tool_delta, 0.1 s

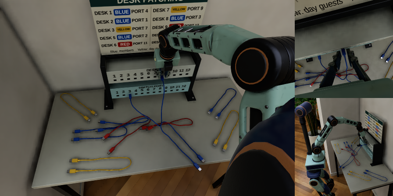R 86 587 644, 0 94 35, 99 -6 15, 24. Base. Camera 820, 1 77 64, 100 -2 0

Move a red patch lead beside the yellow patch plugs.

R488506482504497488500 B500500500
